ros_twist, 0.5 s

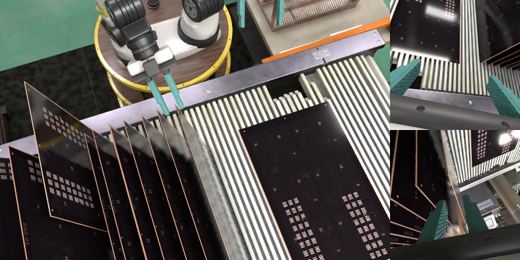R 627 -102 1416, 71 16 -68, -1 98 22, 28. L 380 245 1299, 70 -23 -68, -13 -97 19, 110. Camera 1134 -168 2393, -40 9 -91, 31 95 -4

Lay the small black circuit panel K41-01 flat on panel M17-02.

right_twist: {linear: {x: 0.150, y: 0.010, z: -0.033}, angular: {x: 0.00, y: -0.01, z: 0.00}}
right_gripper: {position: 0.028}
left_twist: {linear: {x: 0.001, y: 0.000, z: 0.000}, angular: {x: 0.00, y: 0.00, z: 0.00}}
left_gripper: {position: 0.110}
